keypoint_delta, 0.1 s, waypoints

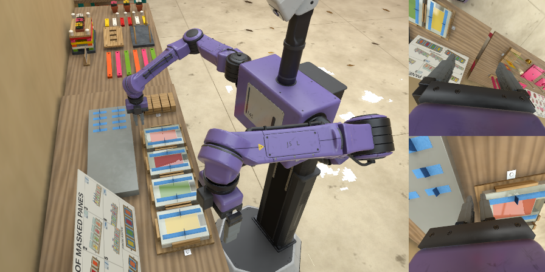R -279 1009 1183, 1 100 0, 97 -1 23, 18. L 44 630 416, 0 100 0, 50 0 -87, 94. Base. Camera 1054, 2 68 73, 100 -2 0

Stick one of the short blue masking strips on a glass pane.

R409505504499501503500501502 L501500500499500499499500499 B500500500
